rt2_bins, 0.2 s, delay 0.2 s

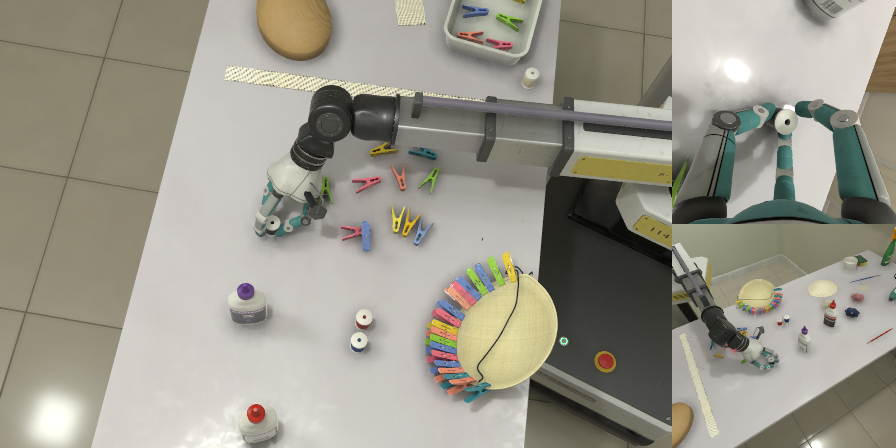R 441 -643 726, 57 -14 -81, 19 -93 30, 21, tips 0 -19 147, 20 11 147, -11 8 149. Camera 966 -313 2202, -36 -14 -92, -46 88 4

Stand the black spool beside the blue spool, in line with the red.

0 134 135 138 125 114 132 247 128 130 127 128 128 128 128 128 128
